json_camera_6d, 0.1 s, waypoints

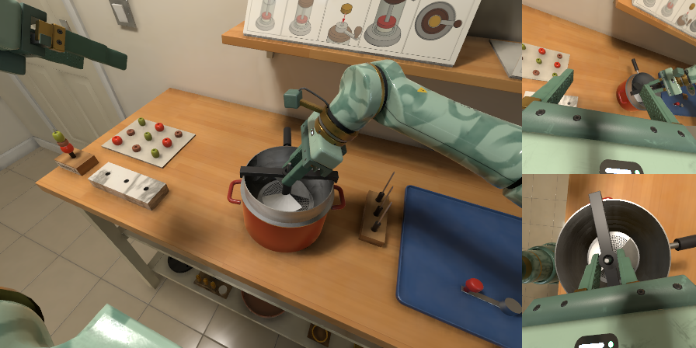R 57 -1 495, -48 57 67, 8 -73 68, 27. L -244 -166 359, 51 -4 86, 84 22 -49, 110. Base. Camera 1392, 0 -69 -73
{"right": {"position": [0.057, -0.001, 0.495], "rotation": [-0.871, -0.382, -0.307, 0.080, -0.729, 0.680], "gripper": 0.027}, "left": {"position": [-0.244, -0.166, 0.359], "rotation": [0.170, -0.975, -0.141, 0.845, 0.218, -0.488], "gripper": 0.110}, "base": [0.000, 0.000, 0.000]}

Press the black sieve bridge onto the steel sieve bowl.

{"right": {"position": [0.057, -0.004, 0.493], "rotation": [-0.878, -0.372, -0.301, 0.073, -0.726, 0.684], "gripper": 0.000}, "left": {"position": [-0.243, -0.167, 0.359], "rotation": [0.171, -0.975, -0.143, 0.845, 0.220, -0.488], "gripper": 0.110}, "base": [0.000, 0.000, -0.001]}
